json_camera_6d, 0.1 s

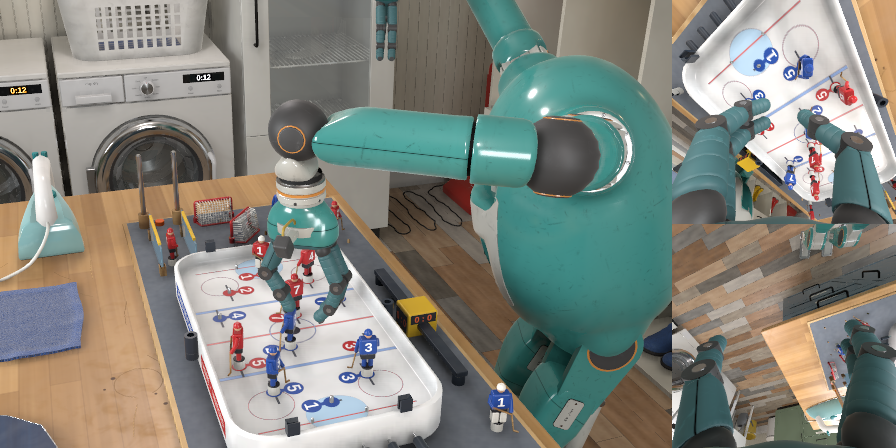R 98 -370 1726, -2 90 43, 2 43 -90, 126, tips 0 -75 146, 12 74 147, -12 74 147. L -39 103 1077, 2 91 42, -95 -12 30, 29, tips 0 24 145, 12 -23 146, -12 -23 146. Base. Camera 718, 1 -90 -43
{"right": {"position": [0.098, -0.370, 1.726], "rotation": [1.000, 0.014, 0.025, 0.016, 0.429, -0.903], "gripper": 0.126, "thumb": [0.000, -0.075, 0.146], "index": [0.012, 0.074, 0.147], "middle": [-0.012, 0.074, 0.147]}, "left": {"position": [-0.039, 0.103, 1.077], "rotation": [-0.326, 0.400, -0.857, -0.945, -0.118, 0.304], "gripper": 0.029, "thumb": [0.000, 0.024, 0.145], "index": [0.012, -0.023, 0.146], "middle": [-0.012, -0.023, 0.146]}, "base": [0.000, 0.000, 0.000]}

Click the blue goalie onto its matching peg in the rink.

{"right": {"position": [0.098, -0.371, 1.726], "rotation": [1.000, 0.015, 0.025, 0.016, 0.430, -0.903], "gripper": 0.126, "thumb": [0.000, -0.075, 0.146], "index": [0.012, 0.074, 0.147], "middle": [-0.012, 0.074, 0.147]}, "left": {"position": [0.022, 0.110, 1.065], "rotation": [-0.574, 0.343, -0.744, -0.819, -0.223, 0.529], "gripper": 0.030, "thumb": [0.000, 0.023, 0.145], "index": [0.012, -0.023, 0.146], "middle": [-0.012, -0.023, 0.146]}, "base": [0.000, 0.000, 0.000]}
